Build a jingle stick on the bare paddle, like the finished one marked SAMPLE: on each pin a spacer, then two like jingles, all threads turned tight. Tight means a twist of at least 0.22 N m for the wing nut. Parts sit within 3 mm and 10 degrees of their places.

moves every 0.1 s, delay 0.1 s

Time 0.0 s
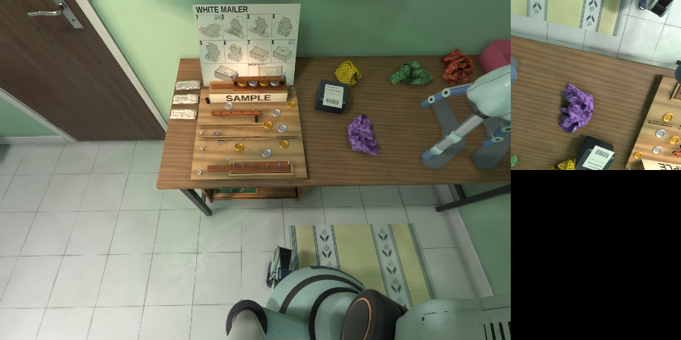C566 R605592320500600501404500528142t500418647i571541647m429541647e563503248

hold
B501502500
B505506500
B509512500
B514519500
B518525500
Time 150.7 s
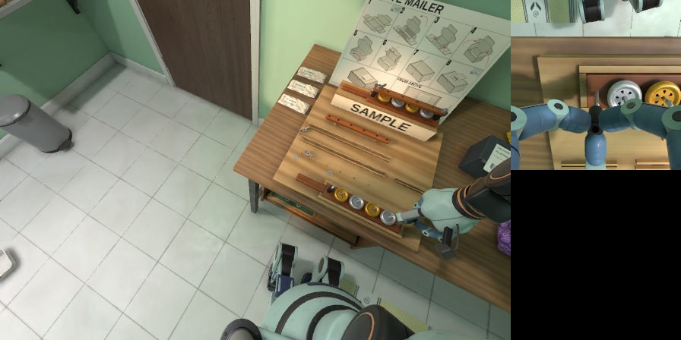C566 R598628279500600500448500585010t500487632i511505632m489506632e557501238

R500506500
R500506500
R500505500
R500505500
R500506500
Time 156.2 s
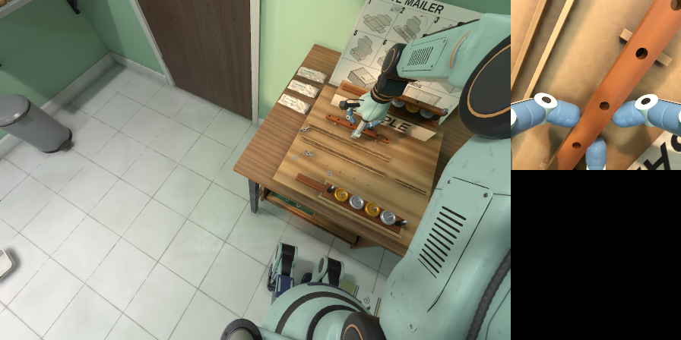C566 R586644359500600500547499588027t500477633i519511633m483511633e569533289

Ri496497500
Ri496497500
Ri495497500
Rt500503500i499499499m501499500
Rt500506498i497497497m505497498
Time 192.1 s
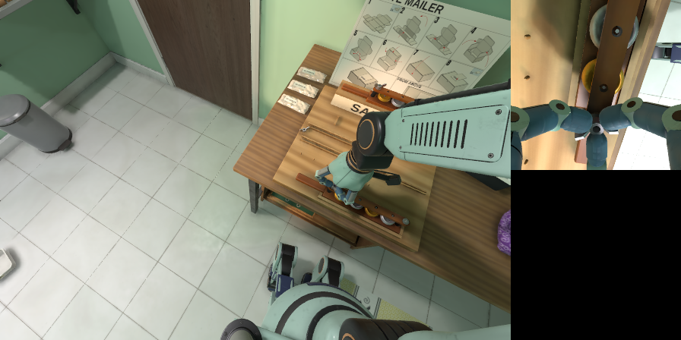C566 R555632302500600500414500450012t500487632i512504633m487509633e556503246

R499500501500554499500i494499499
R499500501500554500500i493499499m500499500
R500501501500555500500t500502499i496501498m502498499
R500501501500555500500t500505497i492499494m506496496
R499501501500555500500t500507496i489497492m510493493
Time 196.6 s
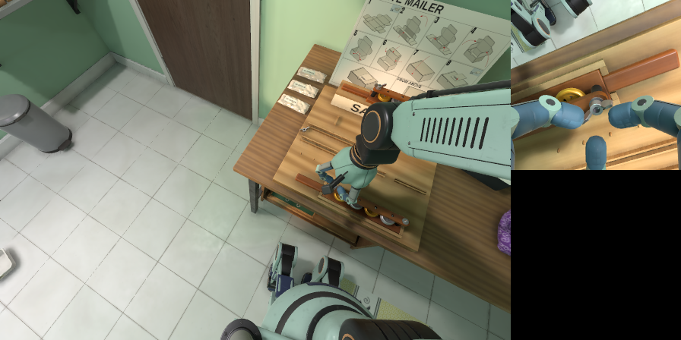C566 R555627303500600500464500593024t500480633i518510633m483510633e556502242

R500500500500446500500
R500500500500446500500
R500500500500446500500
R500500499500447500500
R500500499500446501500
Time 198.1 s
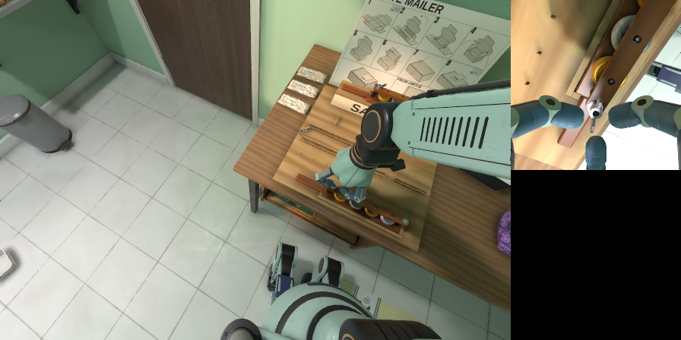C566 R555627302500600500450500413024t500480633i518510633m483510633e556502242

R499501499500485500500
R499501499500483500500
R499502499500483500500
R500508500500489500500
R500513500t500505500i495497500m504497500
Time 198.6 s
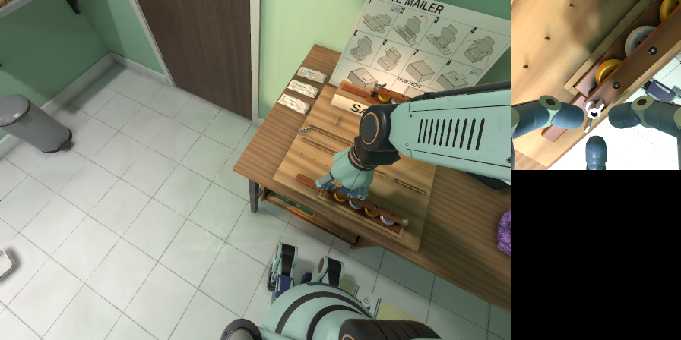C566 R555629302500600500476500403024t500480633i518510633m483510633e556503243

R500512500
R500508499t500504500i495497500m505497500
R500504500t500504500i495497500m505497500
R500501500500504500500t500501500i495497500m505497500
R500500500500523500500t500498500i495497500m500500499
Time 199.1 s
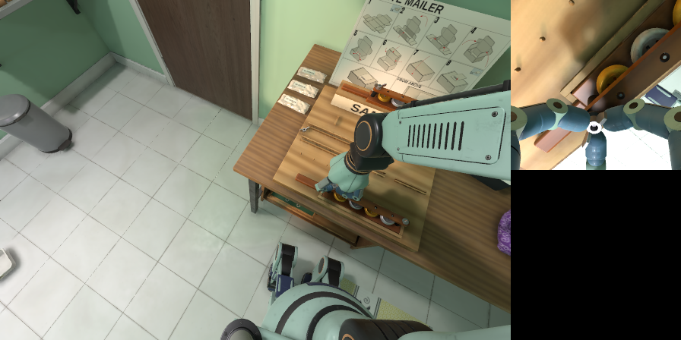C566 R555633302500600500473500404011t500486633i511507634m489507634e556503246

R500501500500543500500t500502498i497498497m503498497
R500501501500553500500t500506496i495497494m506495494
R499500501500553500500t500509495i492496493m510491493
R499500501500553499500t500509495i492496494m509491493
R500500500500554499500
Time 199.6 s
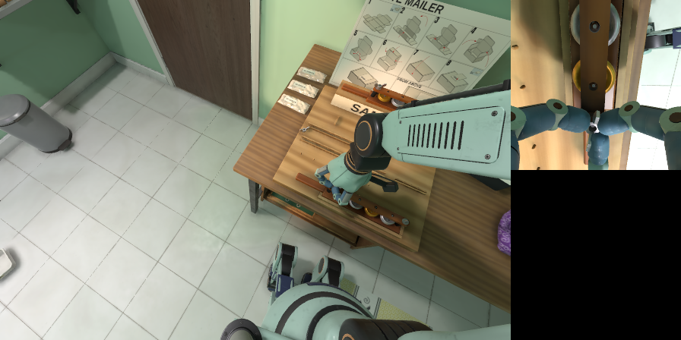C566 R554633302500600500407500464008t500486632i509505631m491508632e556503247

R500500500500554500500m508491493
R501500501500555500500
R501500501500554500500m508490493
R500500500500554500500
R501500500500553500500
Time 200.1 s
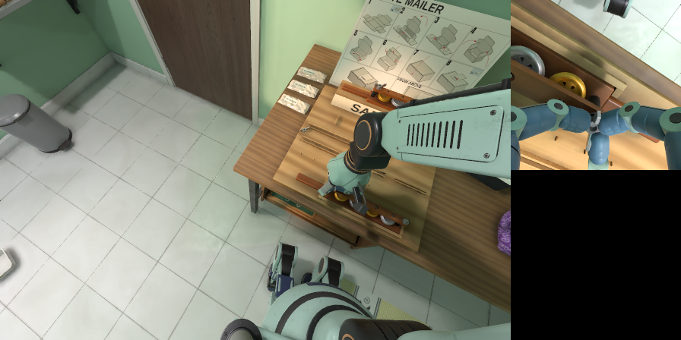C566 R554633303500600500421500562008t500486632i508505632m491508632e556504247

R501500500500553500500m507489492
R501500500500555499500
R501500499500555499500
R501500499500554500500
R501500499500555500500
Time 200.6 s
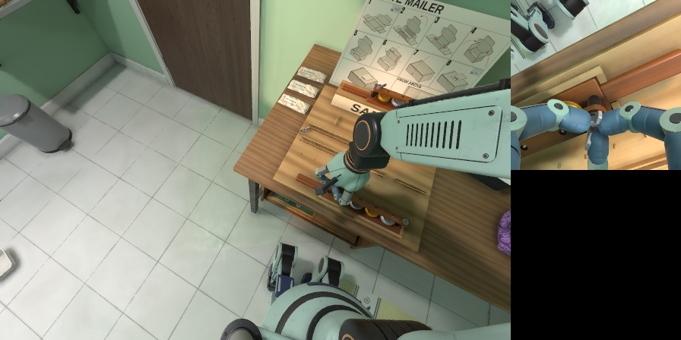C566 R554633303501600500502500600008t500486632i508506632m491507632e556504247

R501500499500554500500
R501500499500554500500
R501500499500554500500i494495495m507488492
R501500499500555500500
R500500499500554500500
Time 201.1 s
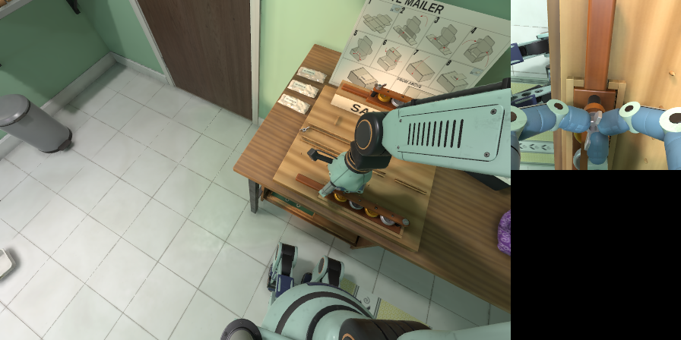C566 R555633303500600500587500550008t500486632i508506632m491507632e556504247

R500500499500553499500
R500500499500554499500
R499500499500555500500
R499500499500554500500
R499500499500554499500
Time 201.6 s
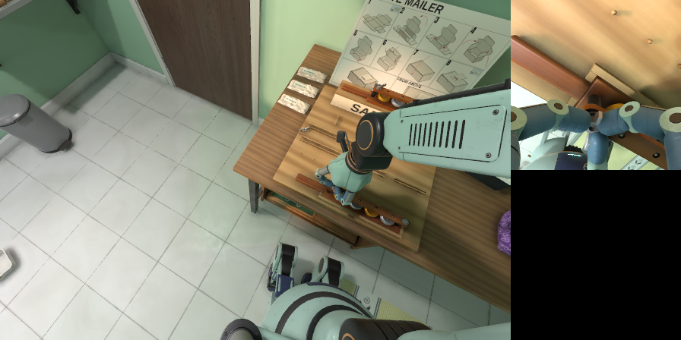C566 R555633302499600500582500442008t500486632i508505632m491507632e556504247

R499500500500553499500i495496496m506487491
R499500500500548499500t500506496i496497497m507493494
R499500500500524500500t500502499i499499499m502497498
R500500500500500500500t500499500i501501500m499501500
R500500500500493500500t500497500i502501500m497501500
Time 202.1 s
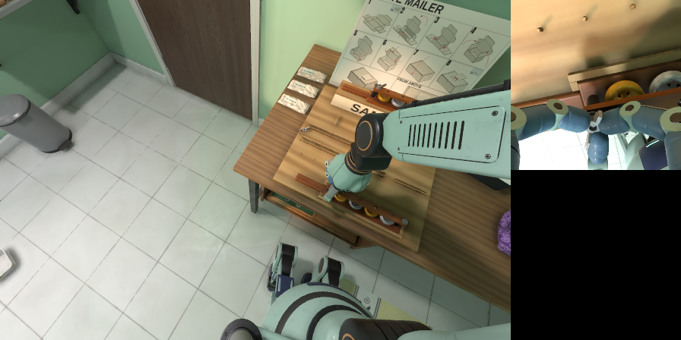C566 R555633302500600500535500406009t500485633i509506632m490508632e556504247

R500498500t500495500i504502500m495502500
R500489500t500493500i508504500m492503500
R500481500500496500500t500497500m494502500
R500486500500477500500i504502500
R500495501500457500500m499500500
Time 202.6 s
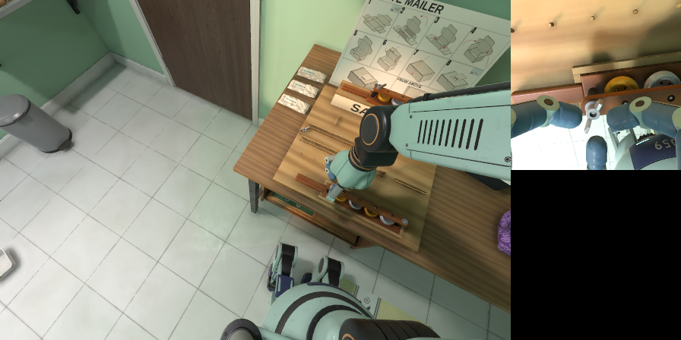C566 R555628302500600500544500410024t500479632i517510632m483510632e556502243

R500499501500448500500
R500500501500447500500
R500500500500446501500
R500500500500445501500
R500500500500445500500
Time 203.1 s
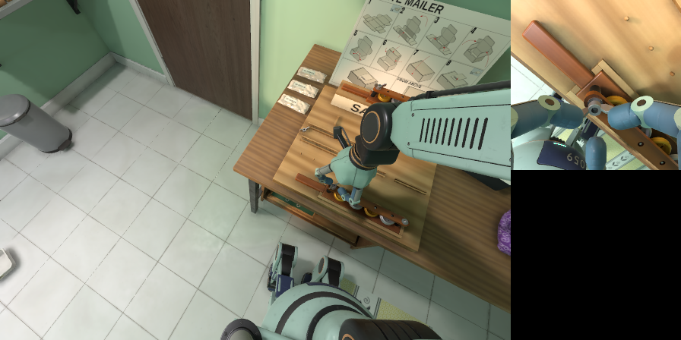C566 R555627302500600500600500498024t500480632i517510632m482510632e556502242

R500501500500445500500
R500501500500446501500
R500500501500446501500
R500499501500446500500
R500500500500446500500
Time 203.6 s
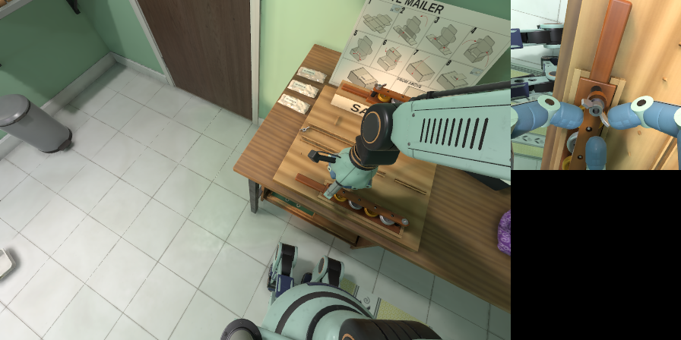C566 R555627302500600500561500579024t500480632i517510632m482510632e556502242

R500500500500445500500
R500500500499445500500
R500500500499446500500
R500500500500447500500
R500500500500445501500
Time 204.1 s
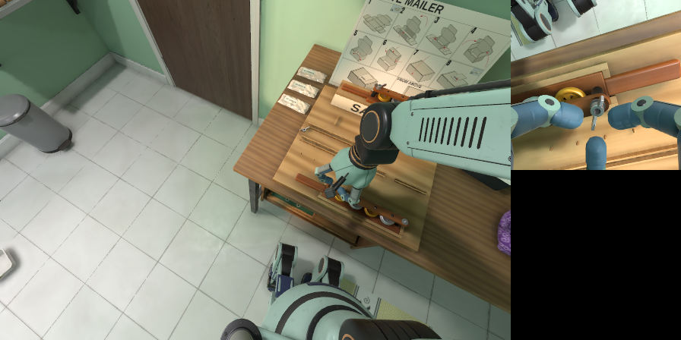C566 R555627302500600500464500593024t500480632i517510632m482510632e556502242

R500500500500445501500
R500500501500446500500
R499500501500446500500
R499500500500446500500
R500500500500447500500
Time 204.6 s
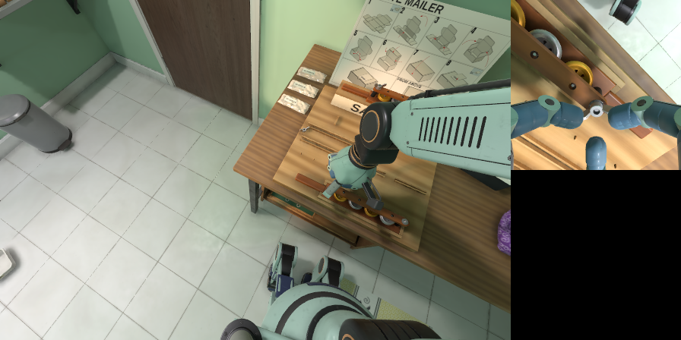C566 R554627303500600500400500506024t500480632i517510632m482510632e556502242

R500500500500446500500
R500500500500446500500
R500500500500446501500
R500500500500451501500
R500500500500469500500
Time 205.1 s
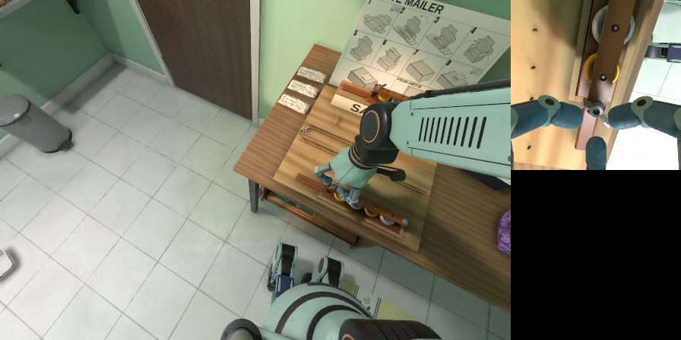C566 R554627303500600500442500419024t500480632i517510632m482510632e556502242

R500500500500489500500
hold
hold
R500508500
R500516500t500505500i496498500m504497500
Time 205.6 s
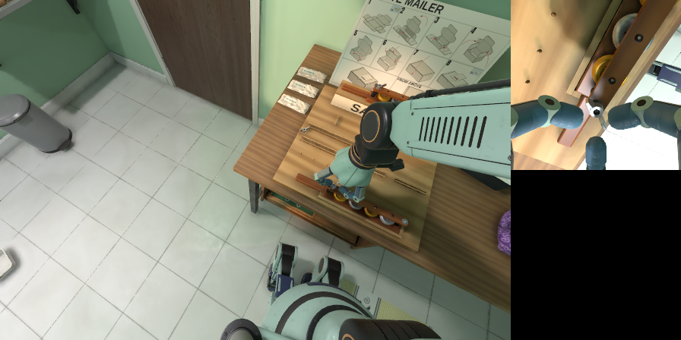C566 R554628303500600500450500413024t500480632i517510632m482510632e556502242

R500514500
R500509500t500505500i496498500m504498500
Rt500504500i496498500m504498500
R500501500500504500500t500504500i496498500m504498500
R500500500500522499500t500504500i499499500m502499500
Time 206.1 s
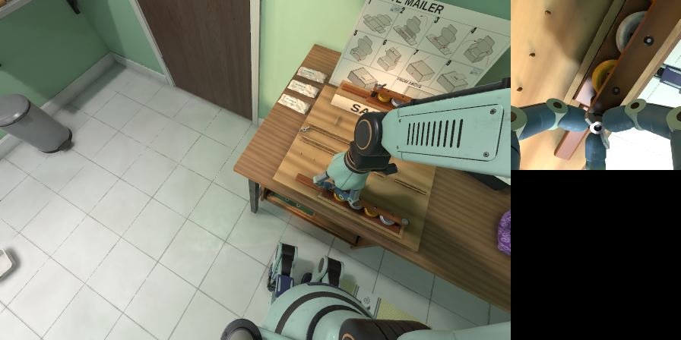C566 R554633303500600500449500414013t500486633i512508633m487507633e556504247

R501500499500541499500t500505500i501500500m499501500
R501501499500550500500
R500501499500551500500t500506499
R500501499500552500500t500506499
R500501499500552500500t500506499
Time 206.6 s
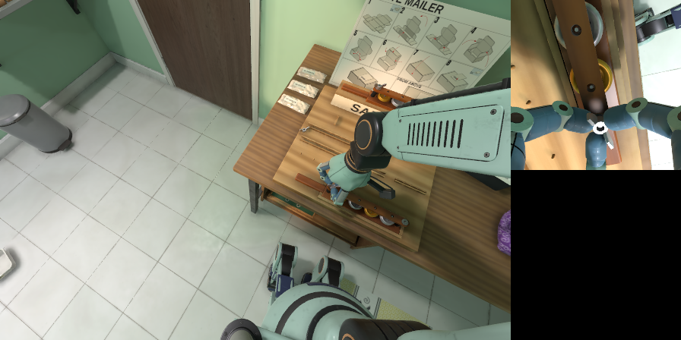C566 R555633303500600500401500487011t500491634i514508633m487508633e556504247

R500501500500551500500t500502498i496498498m503498498
R499501500500550499500t500505495i491495494m507496495
R499500500500551499500t500508493i487493491m511494492
R499500500500552500500m509495494
R499500500500551500500i489495493m508496495
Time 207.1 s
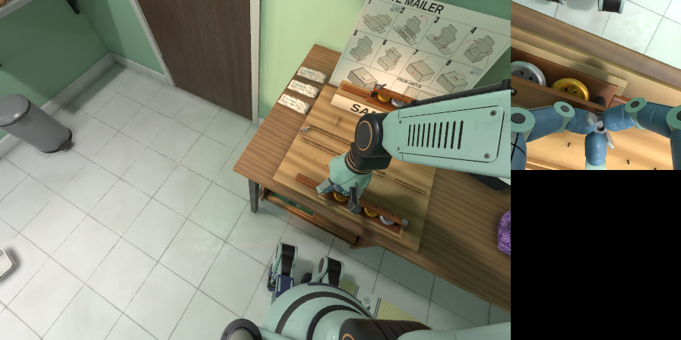C566 R555633302500600500433500575008t500491633i513507632m490506631e556504247

R499499500500552500500
R499499501500551499500
R499500501500551499500
R499500501501551500500
R499500501501551500500
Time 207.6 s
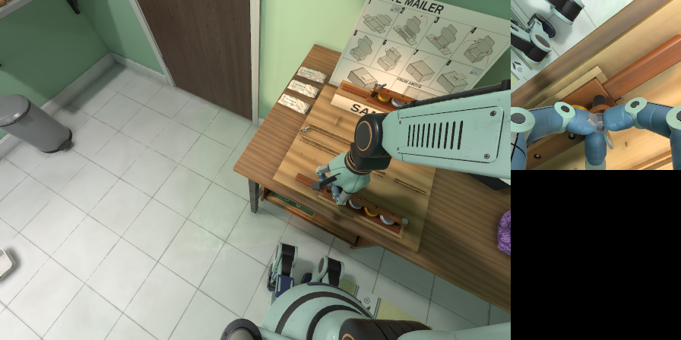C566 R555633302500600500525500597007t500491633i513507632m490506631e556503247

R499500501500552500500
R500500500500552500500
R500500500500550500500
R500500500500551500500
R500500500500551499500
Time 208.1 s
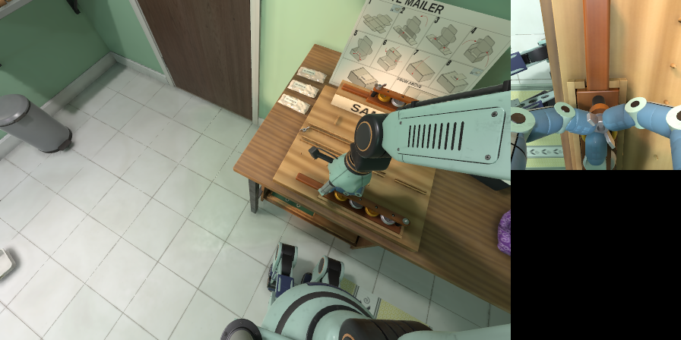C566 R554633302500600500591500542007t500492633i514507632m490506631e556503246

R500500500500551499500
R500500500500552500500
R501500500500552500500
R501500499500552500500
R501501499500552500500
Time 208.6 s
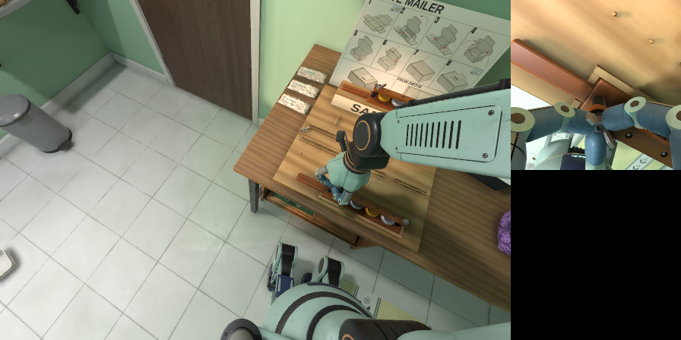C566 R554633302500600500580500440007t500491633i514507632m490505631e556504247

R501501499500552500500
R502500499500547500500t500506496i491496495m506497496
R502500499500524500500t500502499i497499499m502499499
R501500499500499500500t500499500i501500500m499501500
R501500499500493500500t500497500i503502500m498502500
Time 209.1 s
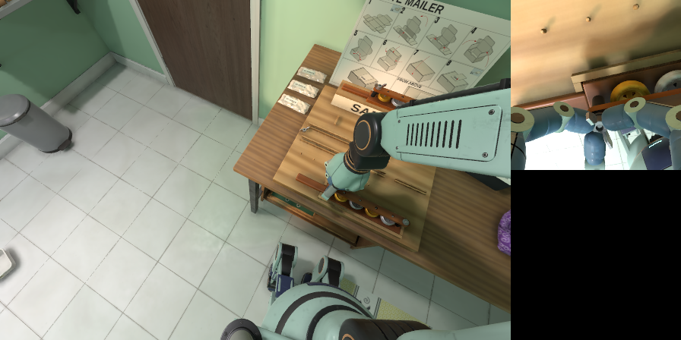C566 R554633303500600500534500406009t500490634i514507633m489505631e556504247

R501498499500496500500t500495499i505502500m496503500
R501489499t500489499i507504500m492505501
R501481500500496500500t500490499i502502500m494504501
R500486500500478500500t500495500i499501500m498502501
R500495500500459500500t500500499
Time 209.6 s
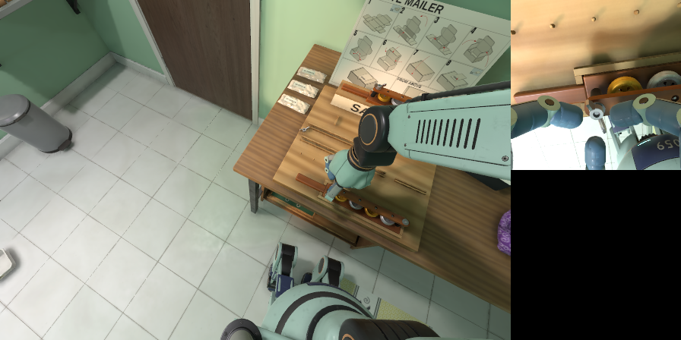C566 R554628302500600500551500414026t500478633i519510633m482510632e556502242

R500499501500451500500t500502500
R500500500500448500500
R500500500500449500500
R500500500500448501500
R500500500499448501500
